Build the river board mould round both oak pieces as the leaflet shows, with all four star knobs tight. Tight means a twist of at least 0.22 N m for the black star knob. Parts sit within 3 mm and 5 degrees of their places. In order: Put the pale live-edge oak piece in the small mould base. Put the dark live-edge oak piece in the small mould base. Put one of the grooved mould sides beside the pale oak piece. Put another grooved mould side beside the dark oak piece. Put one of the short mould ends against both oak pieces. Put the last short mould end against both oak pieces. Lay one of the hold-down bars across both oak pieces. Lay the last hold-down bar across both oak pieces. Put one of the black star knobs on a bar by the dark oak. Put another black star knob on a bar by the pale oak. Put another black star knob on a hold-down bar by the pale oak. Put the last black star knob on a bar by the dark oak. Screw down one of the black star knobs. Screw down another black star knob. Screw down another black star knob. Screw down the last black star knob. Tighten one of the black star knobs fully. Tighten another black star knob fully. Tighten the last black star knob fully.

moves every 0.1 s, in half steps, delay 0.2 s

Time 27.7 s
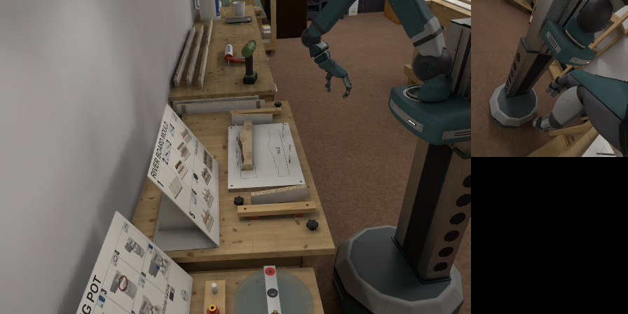C533 R589648587507599508572500431063t515508625i524586626m506586625e613535562

R501500502 B500500549
B500500539
B500500529
B500500519
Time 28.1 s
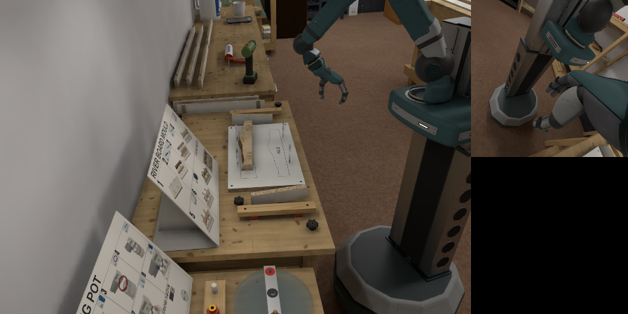C533 R582648574506599509582500443063t515508625i524586626m506586625e610535553

B500500509
R500500503
hold
hold
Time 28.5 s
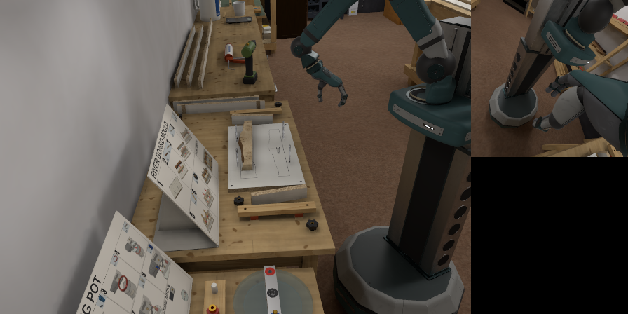C533 R580648570505599509585500447063t515508625i524586626m506586625e610535551

hold
R486502495510508503500
R470506493522516506500
R452512488533528511500
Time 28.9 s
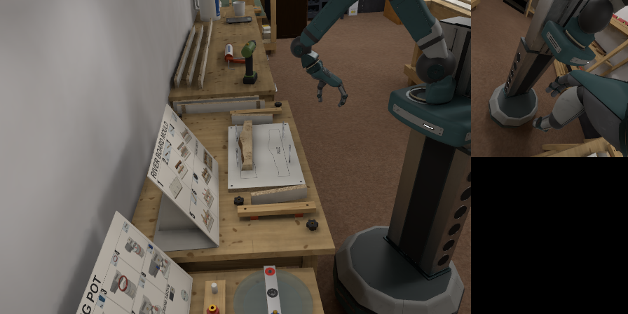C533 R580649570505599510585501447063t515508625i524586626m506586625e610535551

R437514485539538516500
R429516485541546522500
R428518486538552524500
R426518487533556525500
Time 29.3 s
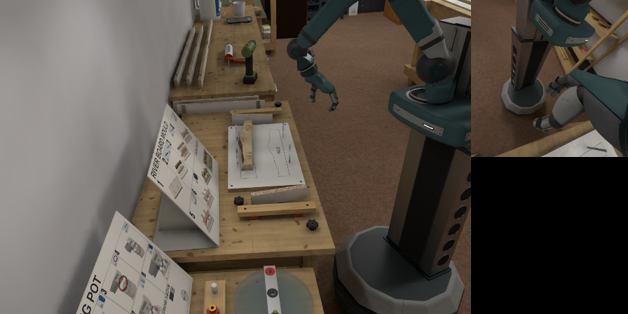C533 R568651568502594534569523432063t515508625i524586626m506586625e607536547

R424516489527558527500
R427516489524558529500
R431516491520560530500
R428514493515562531500
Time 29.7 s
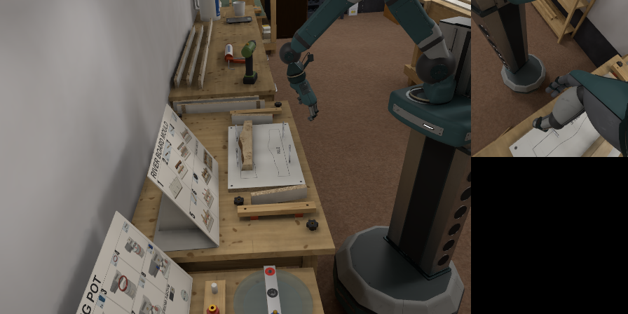C533 R553654565504584554531551419063t515508625i524586626m506586625e602538544

R428514493511562532500
R430514492507562532500
R432512493504562532500
R432512493499562533500
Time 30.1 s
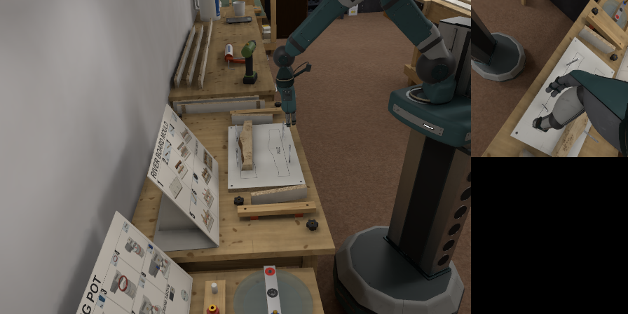C533 R538657564513580559481560422063t515508625i524586626m506586625e599541543

R430512492495562534500
R432512493492562533500
R434512494488560534500
R435512493486560535500
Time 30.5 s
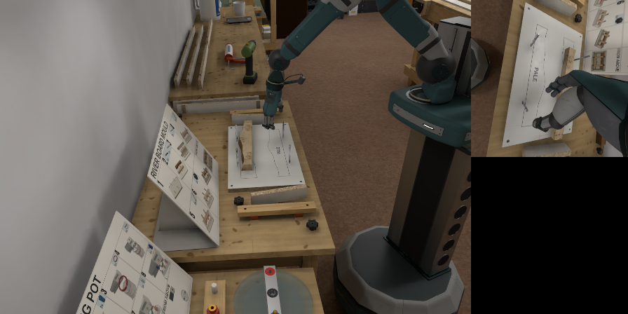C533 R523660562520585549436549441063t515508625i524586626m506586625e595544543

R435512493482560536500
R436512495479556535500
R439512495476554535500
R449516495478546531500
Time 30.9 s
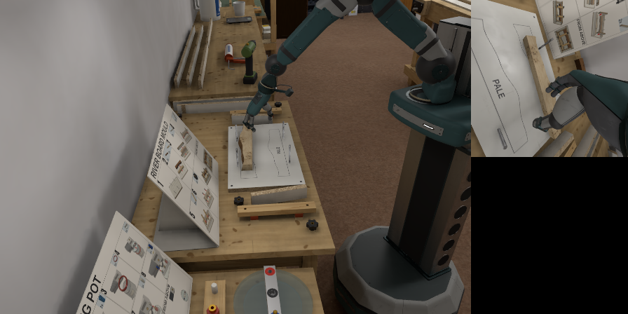C533 R509663560516594530407524473063t515508625i524586626m506586625e591548544

R460522497481534524500
R474528499487522517500
R484530499493512510500
R494520499496506505500
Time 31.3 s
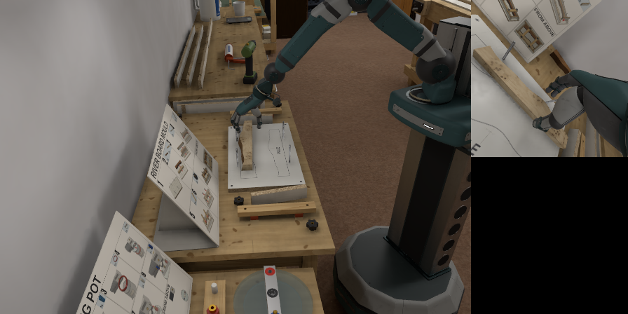C533 R499667558503599513400503500063t515508625i524586626m506586625e588552544

hold
hold
R500500500
R500504500
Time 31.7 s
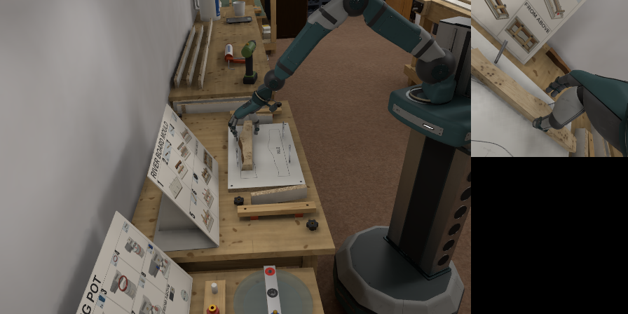C533 R498670558501599510400500504063t515508625i524586626m506586625e586554545

R498518501
R500532503
R500540503
R500540503
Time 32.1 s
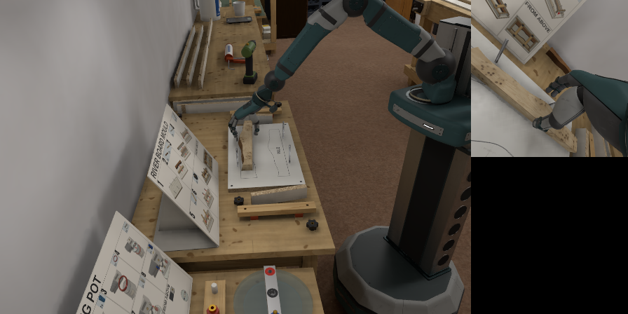C533 R497673558501599510400500504063t515508625i524586626m506586625e585556545

R500534500
R500526500
R500512500
R500504500
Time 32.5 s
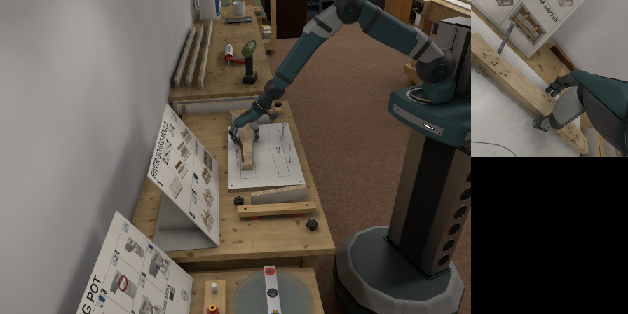C533 R497681559501599510400500504063t515508625i524586626m506586625e582561546

hold
Rt500504500i500497500m500495500
hold
Rm500495500
